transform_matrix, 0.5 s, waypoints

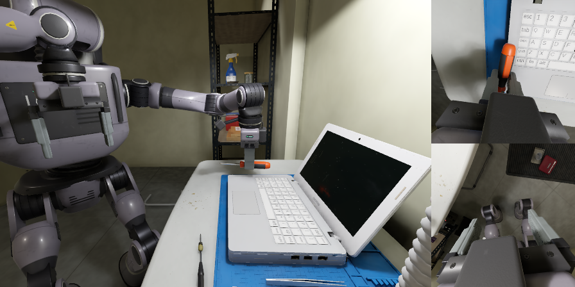R 359 -4 194, 0 0 -100, 0 -100 0, 94. L 471 403 69, -8 10 -99, 61 -78 -13, 21. Camera 828 -48 298, -72 63 -28, 66 75 -3
right matrix: 1.000 -0.001 0.000 0.359 -0.001 -1.000 0.001 -0.004 0.000 -0.001 -1.000 0.194; gripper: 0.094
left matrix: 0.788 0.611 -0.076 0.471 0.616 -0.781 0.103 0.403 0.003 -0.128 -0.992 0.069; gripper: 0.021

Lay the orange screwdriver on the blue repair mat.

right matrix: 1.000 -0.001 0.000 0.359 -0.001 -1.000 0.000 -0.004 0.000 0.000 -1.000 0.194
left matrix: 0.709 0.699 -0.089 0.463 0.705 -0.703 0.093 0.438 0.003 -0.129 -0.992 0.025; gripper: 0.000
